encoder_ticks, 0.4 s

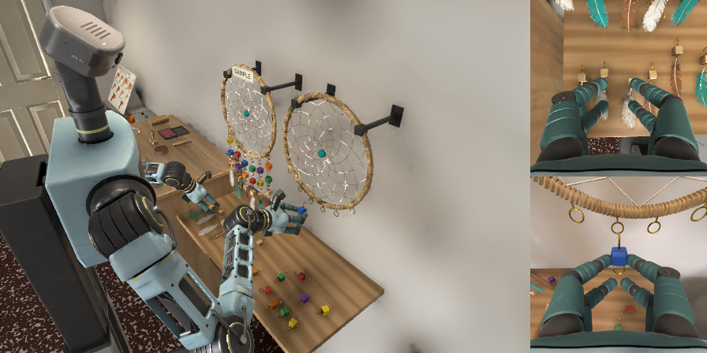R joints 21 37 -56 124 -16 -63 152, 516 -79 243, 90 17 -41, 19 -98 0, 15, tips 19 -15 131, 19 17 131, -19 10 129, -19 -10 129. L joints -38 38 -5 135 3 -65 133, 348 286 98, 53 10 -84, 15 -99 -2, 29, tips 19 23 131, 19 -23 131, -19 -22 131, -19 22 131. Torso joints 866. Base. Camera 100 -715 874, 37 76 -54, 90 -44 -1
2292,2468,1414,3456,1863,1331,3779,15,19,-15,131,19,17,131,-19,10,129,-19,-10,129,1619,2481,1986,3588,2080,1314,3564,29,19,23,131,19,-23,131,-19,-22,131,-19,22,131,866,0,0,2048

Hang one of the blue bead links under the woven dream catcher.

2298,2458,1413,3436,1863,1340,3779,0,19,-5,128,19,1,125,-19,4,126,-19,-4,126,1620,2481,1986,3588,2081,1313,3564,29,19,22,132,19,-23,131,-19,-23,131,-19,23,131,866,0,0,2048
